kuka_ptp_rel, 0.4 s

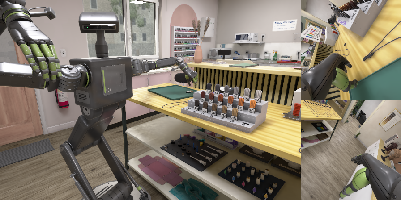R joints 55 107 -7 114 109 -94 21, 287 -422 352, 0 0 -100, 100 0 0, 96, tips 15 -12 123, 21 106 124, 4 106 125, -13 107 122, -28 104 102. L joints 102 122 -91 82 104 -65 -69, 208 727 107, 8 35 -93, -95 31 3, 27, tips 15 -17 124, 15 -76 125, 6 -43 74, -10 -40 66, -22 -39 59. Torso joints 391. Base. Camera 812 -661 421, -57 77 -28, 81 59 -2

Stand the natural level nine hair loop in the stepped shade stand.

L: PTP_REL {A1 4.53, A2 -4.40, A3 -4.53, A4 -22.68, A5 4.16, A6 0.23, A7 -14.85}
L: GRIP(27.7)
